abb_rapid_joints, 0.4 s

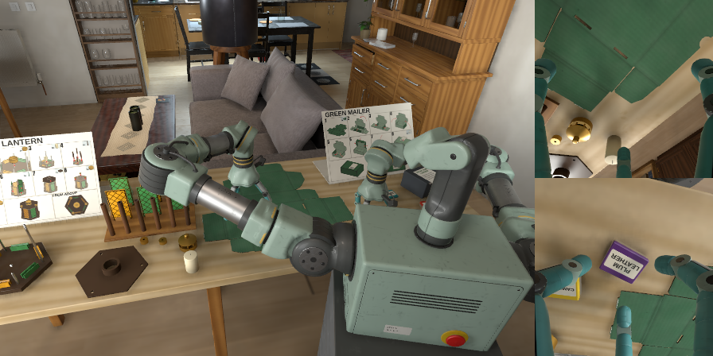R joints 95 10 -93 101 -119 106 145, 434 31 868, 0 0 -100, -4 100 -1, 74, tips 0 -46 146, 38 22 146, -38 22 146. L joints -14 110 14 119 -102 97 -87, 351 434 936, 0 0 -100, 0 -100 0, 142, tips 0 82 147, 71 -41 147, -71 -41 147. Torso joints 262. Base. Camera -479 248 1605, 82 11 -56, 14 -99 1
T_ROB_R: MoveAbsJ [95.1,9.7,-92.9,101.0,-119.2,105.6,145.4], vmax, fine, tool0;
T_ROB_R: g_MoveTo 73.7;
T_ROB_R: Set_thumb [0.0,-45.9,146.3];
T_ROB_R: Set_index [38.3,22.2,146.3];
T_ROB_R: Set_middle [-38.4,22.2,146.3];
T_ROB_L: MoveAbsJ [-13.5,110.4,14.5,119.0,-101.9,96.6,-86.7], vmax, fine, tool0;
T_ROB_L: g_MoveTo 142.1;
T_ROB_L: Set_thumb [0.0,82.0,146.6];
T_ROB_L: Set_index [71.1,-41.0,146.5];
T_ROB_L: Set_middle [-71.1,-41.1,146.5];
Set_torso [262.3];
Set_base [0.0,0.0,0.0];

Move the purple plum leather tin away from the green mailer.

T_ROB_R: MoveAbsJ [89.9,10.0,-95.3,101.4,-123.3,101.9,148.0], vmax, fine, tool0;
T_ROB_R: g_MoveTo 74.1;
T_ROB_R: Set_thumb [0.0,-44.9,146.3];
T_ROB_R: Set_index [38.9,22.6,146.7];
T_ROB_R: Set_middle [-38.9,22.6,146.7];
T_ROB_L: MoveAbsJ [-13.8,110.4,14.6,119.1,-101.9,96.4,-86.5], vmax, fine, tool0;
